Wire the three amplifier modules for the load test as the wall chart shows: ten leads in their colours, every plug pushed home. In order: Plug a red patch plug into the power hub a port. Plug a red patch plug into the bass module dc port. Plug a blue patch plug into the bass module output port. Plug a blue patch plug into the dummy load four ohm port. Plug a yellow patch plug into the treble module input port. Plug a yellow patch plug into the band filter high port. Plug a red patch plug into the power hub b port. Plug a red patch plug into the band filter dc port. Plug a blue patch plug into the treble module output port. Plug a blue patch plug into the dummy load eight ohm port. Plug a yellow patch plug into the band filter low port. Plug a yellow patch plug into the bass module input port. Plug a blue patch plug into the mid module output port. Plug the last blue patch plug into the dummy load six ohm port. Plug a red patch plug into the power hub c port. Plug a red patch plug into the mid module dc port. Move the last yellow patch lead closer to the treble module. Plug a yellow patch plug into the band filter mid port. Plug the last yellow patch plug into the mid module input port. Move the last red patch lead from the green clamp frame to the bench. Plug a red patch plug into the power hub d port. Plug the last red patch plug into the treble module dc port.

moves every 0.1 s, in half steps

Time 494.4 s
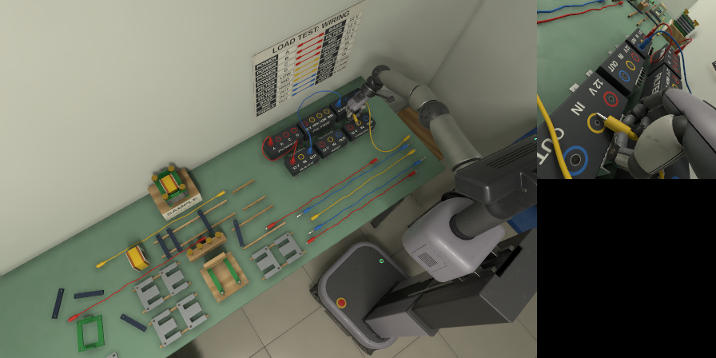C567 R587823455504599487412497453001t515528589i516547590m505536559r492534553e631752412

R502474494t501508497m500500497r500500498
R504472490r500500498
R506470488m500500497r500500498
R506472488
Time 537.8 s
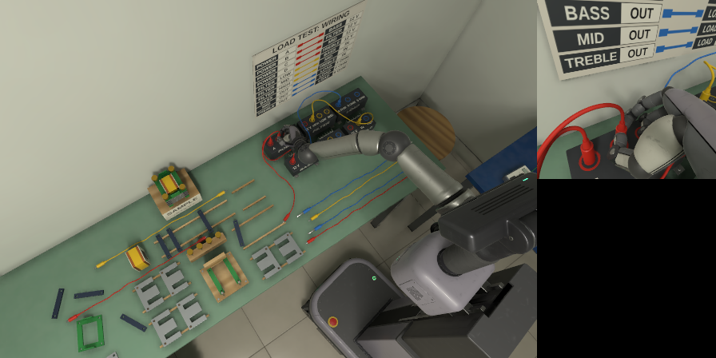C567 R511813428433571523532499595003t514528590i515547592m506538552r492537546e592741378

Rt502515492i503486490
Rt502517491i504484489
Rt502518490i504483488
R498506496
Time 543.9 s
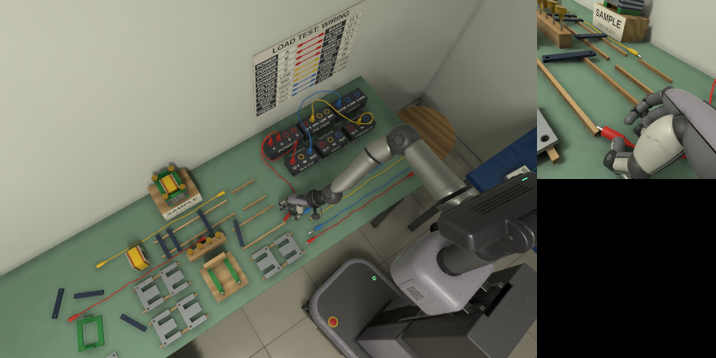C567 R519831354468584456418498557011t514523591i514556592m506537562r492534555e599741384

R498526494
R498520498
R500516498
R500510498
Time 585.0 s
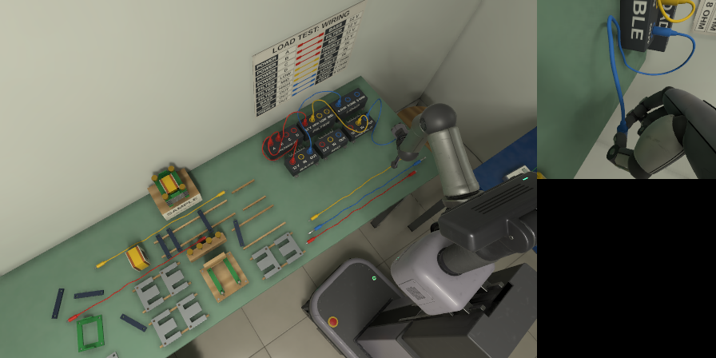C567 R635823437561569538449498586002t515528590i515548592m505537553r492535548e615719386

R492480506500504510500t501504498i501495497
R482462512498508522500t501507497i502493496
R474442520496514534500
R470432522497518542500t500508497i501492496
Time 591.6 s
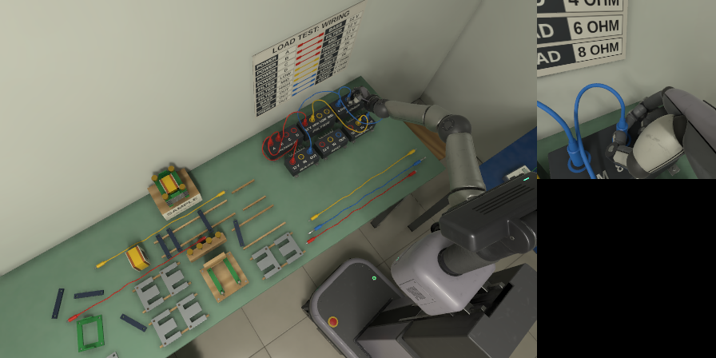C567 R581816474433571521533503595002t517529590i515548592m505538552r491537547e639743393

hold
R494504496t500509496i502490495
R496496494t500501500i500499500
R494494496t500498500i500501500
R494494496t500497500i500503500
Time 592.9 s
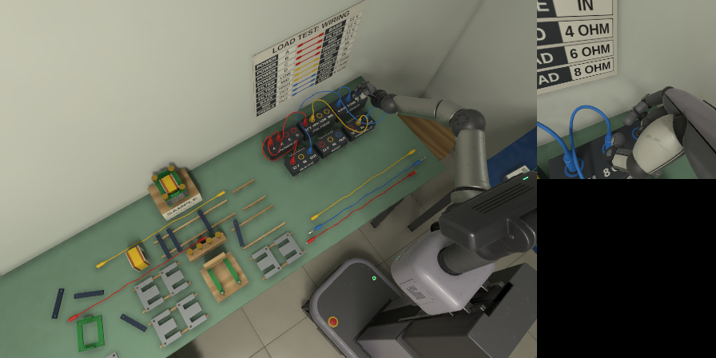C567 R585805472433572520532504595008t516525590i515554591m505538556r491535550e645732392

R532394470502490480500m500500505
R545420453506486468500m500499504r500500503
R555452441507482458500m500499503r500500502
R559476437507480454500
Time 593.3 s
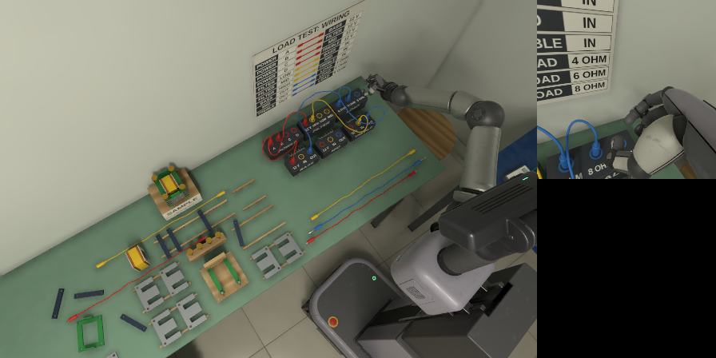C567 R591791467442579518526497597011t515524591i514556591m505537561r492534555e648716387

R559492435507480452500m500500501
R557500435505478452500m500500501
R557504435505480452500
R555506435507478452500
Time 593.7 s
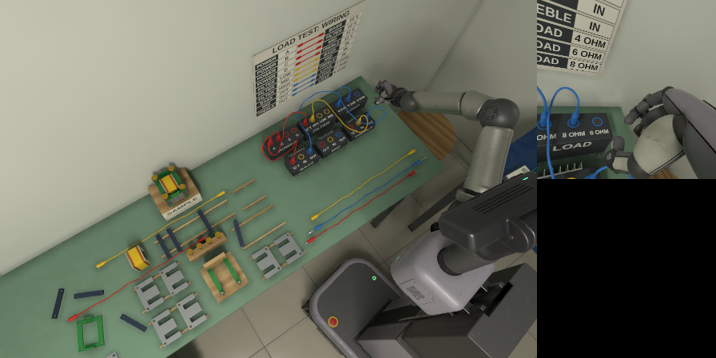C567 R600791458459590516515489598011t515523591i514556591m505537562r492534555e649706382

R555508435507478452500
R553512435507478454500
R551516437507478454500
R551520437507480454500
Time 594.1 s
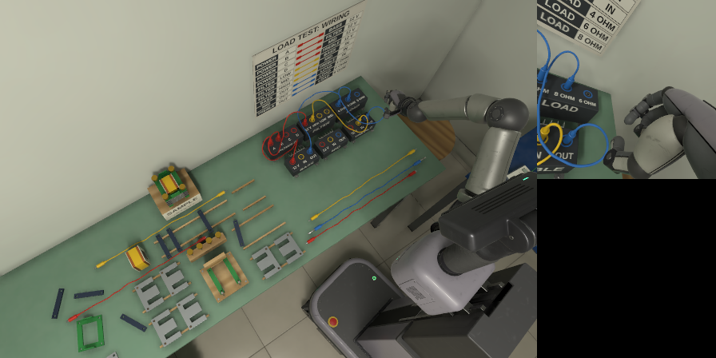C567 R610793448483597517498482598011t515523591i514556591m505537562r492534555e649700377

R549524437507480452500
R549528437505480452500
R547532439505480452500e482490496
R547538441505478452500e480498502
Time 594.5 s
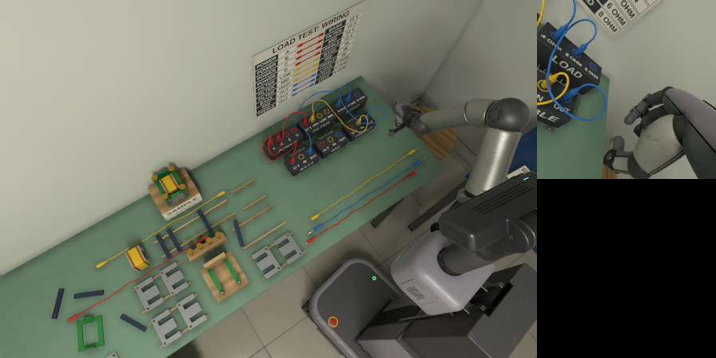C567 R618797440503598520485481597011t515523591i514556591m505537562r492534555e646696375

R545542441507478454500
R545546443507478454500
R543548445507478454500
R539552447507480454500
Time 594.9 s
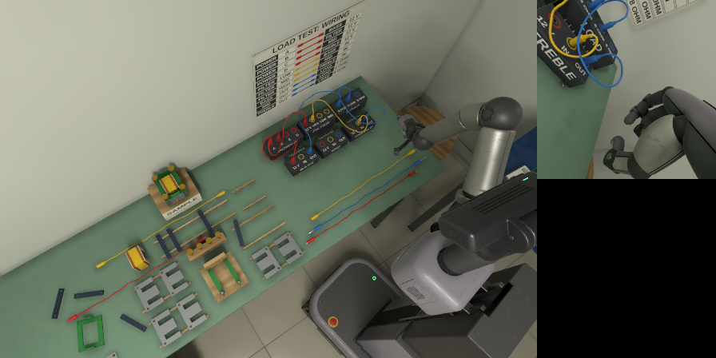C567 R627804430527592527467483593011t515523591i514556591m505537562r492534555e643698377

R537558450507480454500
R535560452507480454500
R533564456507478454500
R531564460505480456500
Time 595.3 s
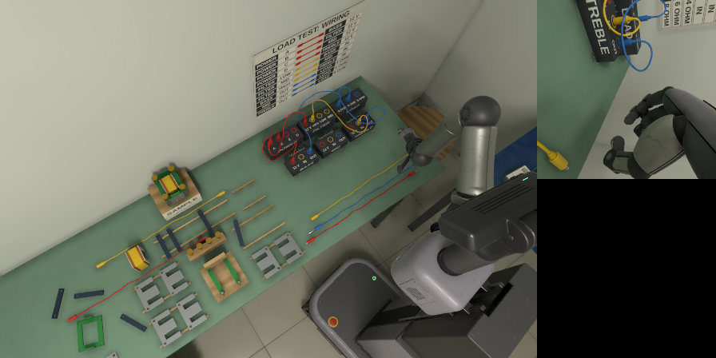C567 R634813423546582535453489588011t515523591i514556591m505537562r492534555e634705383

R526560464505482460500
R522552470506484466500e460570531
R514536480
R508520488502494488500
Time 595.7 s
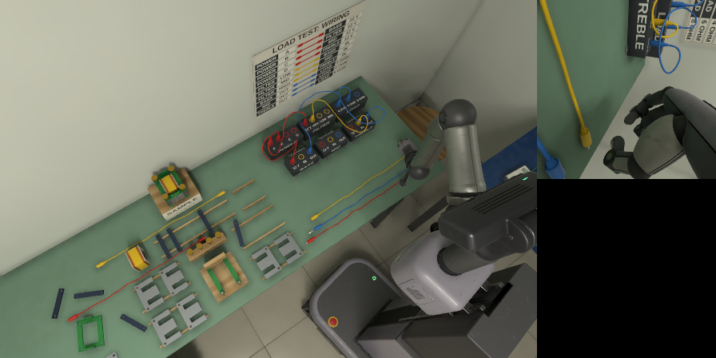C567 R638821419557571541445496583011t515523591i514556591m505537562r492534555e627716388

hold
R500500496
hold
hold
R508508506492500494500
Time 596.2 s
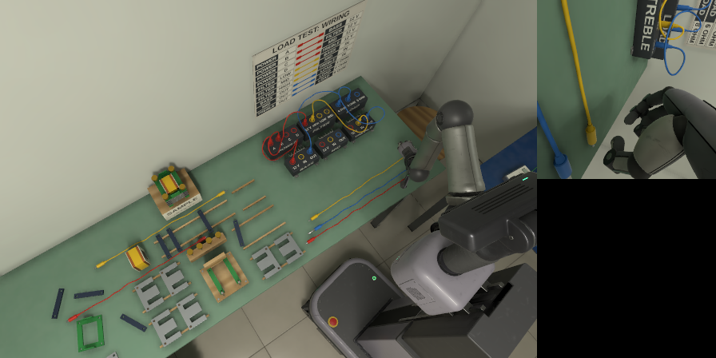C567 R638823418558569542443497582011t515523591i514556591m505537562r492534555e627717388

R518518512484500488500
R524528518478500484500
R526534518476500482500
R520534516480500486500
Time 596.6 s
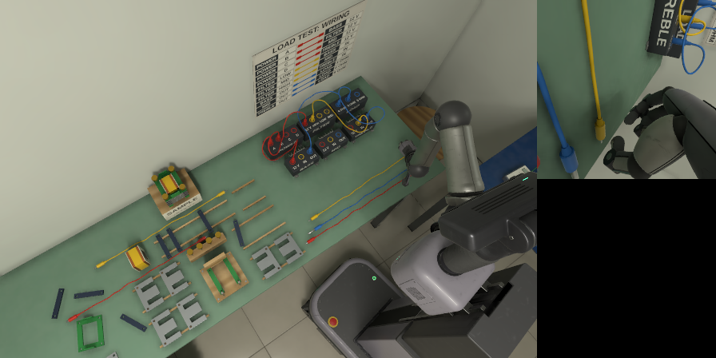C567 R642826421563569536443509582011t515523591i514556591m505537562r492534555e625718388

R514532510484500490500
R508528504
R502524502496500498500
R498516504506500504500
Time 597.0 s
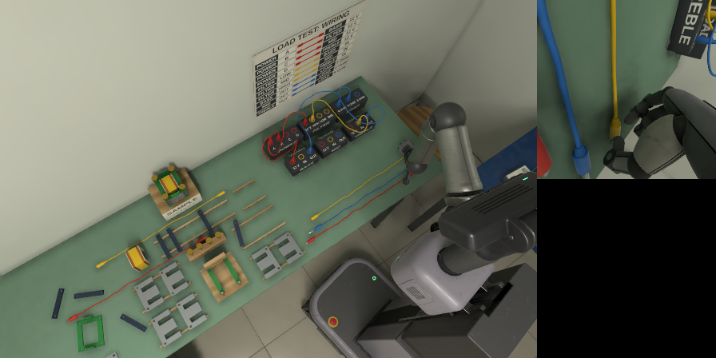C567 R644831422566568531444517581011t515523591i514556591m505537562r492534555e624722389

R494508506514500510500
R494506506522500516500
R496508502526500518500
R498508500524500516500
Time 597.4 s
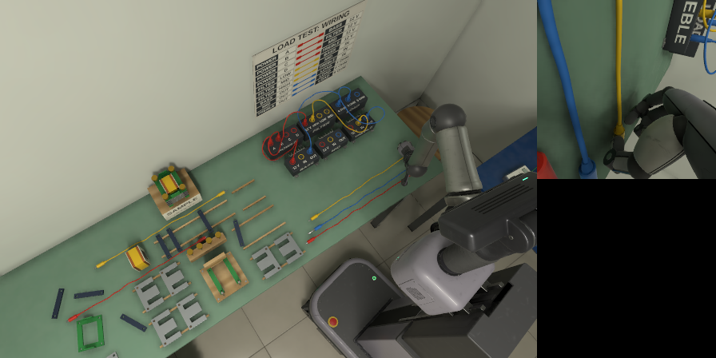C567 R643833423562569537443506582011t515523591i514556591m505537562r492534555e626726391

hold
R500504498510500506500
hold
hold
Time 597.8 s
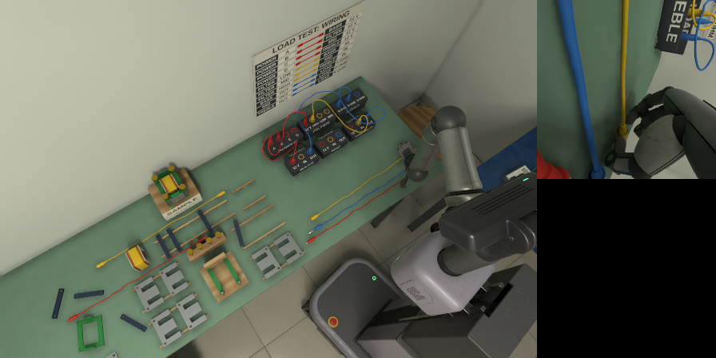C567 R643834423559569542443497582011t513523590i514556591m505537562r492534555e628729392

R500502500t501504500i500496500
hold
Ri500495500
Ri501495500
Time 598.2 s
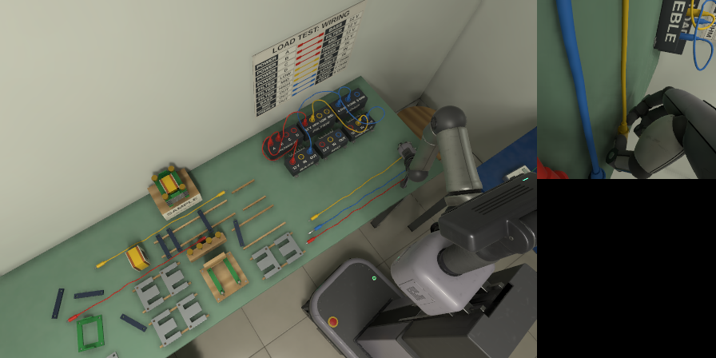C567 R642834423558569543443497582007t513526590i515554592m505537562r492534555e628729392

Rt501502500i501495500
Ri501495500
Rt501497501i501495500
Ri500495500
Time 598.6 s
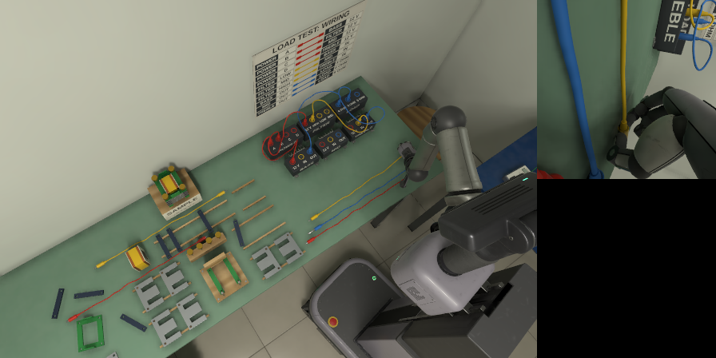C567 R642833424558569543443496582004t514527590i515551592m505537562r492534555e628729392

Ri500494499
Rt500498500i501494499
hold
Rt501500500i500499499
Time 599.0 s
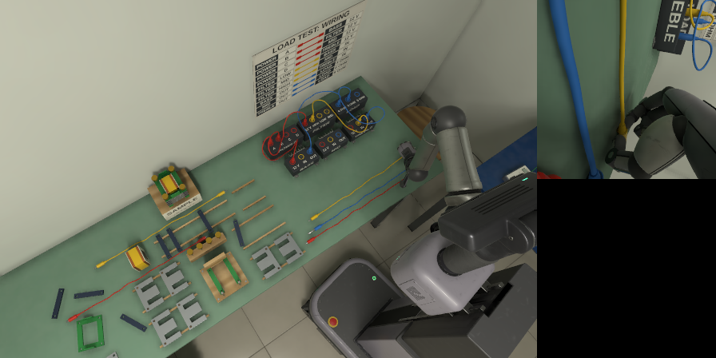C567 R642833424558569543443496582005t514525590i515547592m505537562r492534555e628729392

Rt501504499i501496498m500500499r500500499
Rt501508497i501493496m500500497r500500497
Rt501510496i502491495
R500496496m500500497r500500498e508494500
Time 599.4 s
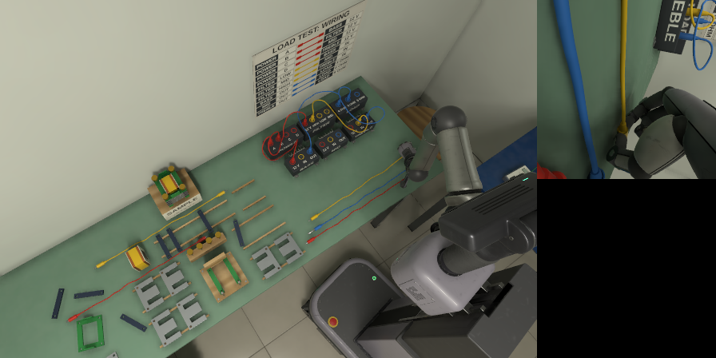C567 R642833424558569543443496582002t514527590i516547591m505537560r492534553e628729392

R500486496i502491495m500500497r500500498
R494472498i501490495r500500498
R486456502t501507498i500491496m500500497r500500498
R476444506t501504499i498495498r500500498
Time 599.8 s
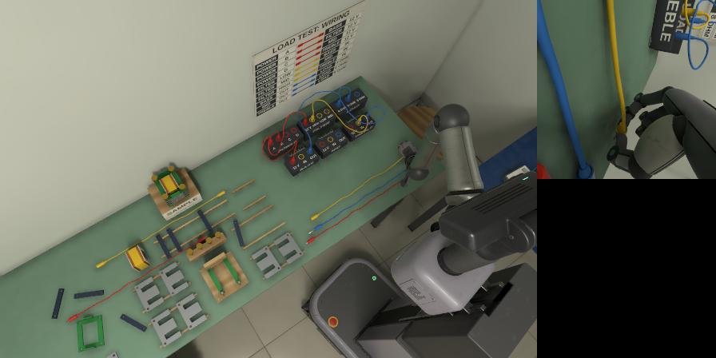C567 R642830424558569543443497582002t514527590i519546592m505537557r492534551e629725391

R470442508t501503499m500500498r500500498
R474456508m500500498r500501498
R484474504m500501498
Rt501504498i500496497
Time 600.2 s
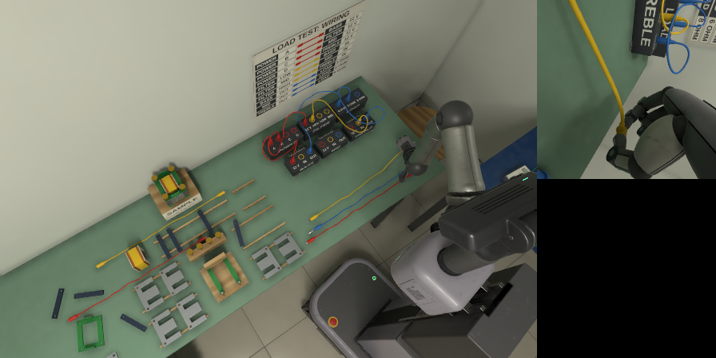C567 R638823425558569543443497582003t514527590i516546592m505537554r492535548e627718389

hold
hold
hold
hold
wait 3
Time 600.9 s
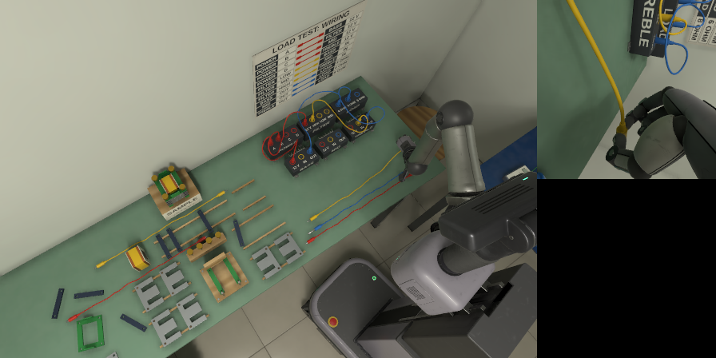C567 R638823425558569543443497582003t515527590i516546592m505538553r492535548e626717388

R486484504498504508500t501507498i501494497r500501500
R472468510496508518500t501508497i501493496r500501499
R454446517496514530500t501509497i502492496
R444434521495518538500
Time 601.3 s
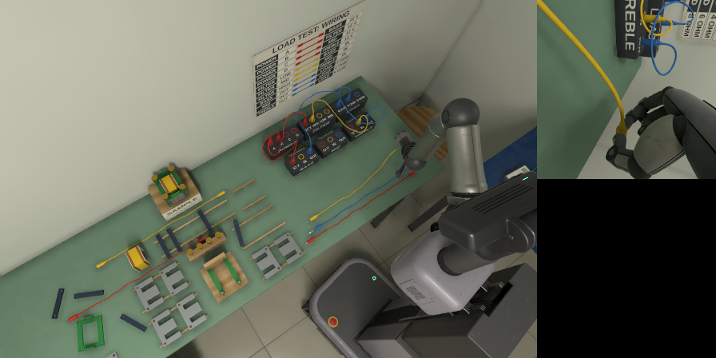C567 R633818427553575539448493585002t515527590i517546592m505538553r492536547e628713387

R434426525495520544500e546428463
R430424527495520548500e547434461
R428426527495520550500i499491494e546444463
R426430529495520550500e536454468
